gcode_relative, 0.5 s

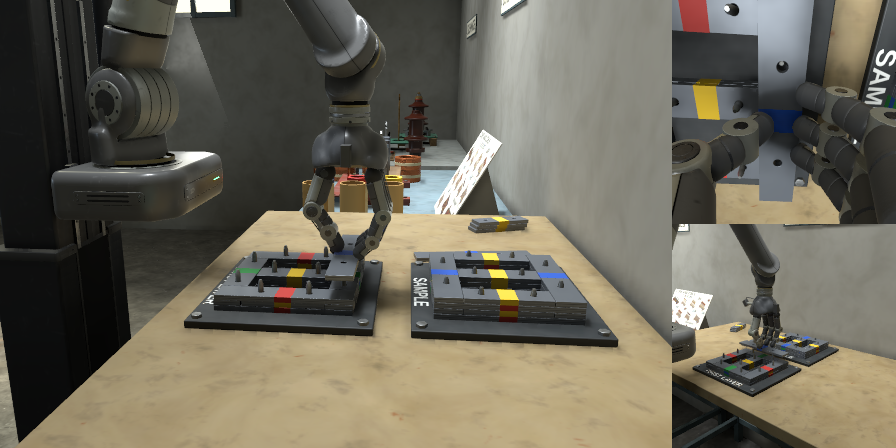R 438 -95 93, 0 0 -100, 100 1 0, 15, tips 0 -21 176, 30 18 178, 0 18 178, -30 18 178. Base. Camera 531 -979 334, -12 96 -24, 99 13 -1

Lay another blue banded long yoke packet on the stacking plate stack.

G91 G1 X-0.6 Y-0.2 Z-9.4 A0.0 B-0.1 C0.6 S0.4
